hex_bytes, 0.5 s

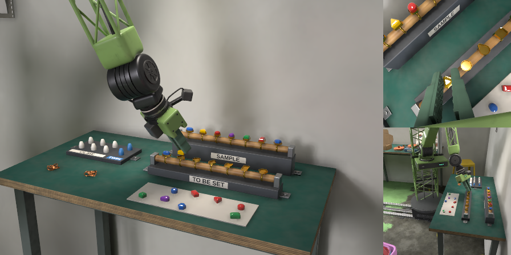R -15 363 968, 46 82 33, 58 0 -81, 15. Camera 432, 0 30 95, 100 0 0

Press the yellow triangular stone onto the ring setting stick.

7A880287C7F780080CFFF
